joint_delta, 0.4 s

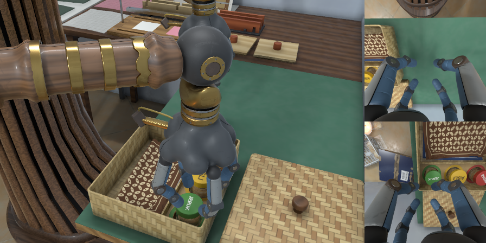R joints 69 67 -99 103 66 -87 -5, 620 -397 147, -1 1 -100, 75 66 0, 50, tips 0 -35 179, 35 0 179, 0 35 179, -35 0 179. L joints 28 78 -110 117 66 -78 45, 524 3 163, 7 -1 -100, -66 75 -5, 65, tips 0 43 179, 43 0 179, 0 -42 179, -42 0 179. Torso joints 451. Base. Camera 739 -828 648, -26 76 -60, 95 32 0

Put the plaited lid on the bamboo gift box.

R359498544366507517500499t500500500i500500500m500500500r500500500 L586517475555508511468501t500500500i500500500m500500500r500500500 B500500500
